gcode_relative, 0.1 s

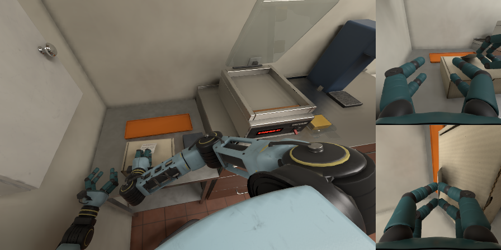R 501 -38 145, 80 -40 -45, -40 20 -89, 0, tips 18 -6 130, 19 5 130, -19 5 130, -19 -6 131. L 502 145 142, 84 -54 -5, -54 -84 3, 50, tips 18 33 131, 19 -33 131, -19 -33 131, -19 33 131. Base. Head -31 50. Camera 118 -38 754, 54 -33 -77, -52 -85 0

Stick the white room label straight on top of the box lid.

T1 G91 G1 X-3.4 Y1.9 Z-7.3 A1.3 B2.8 C0.0 S0.0
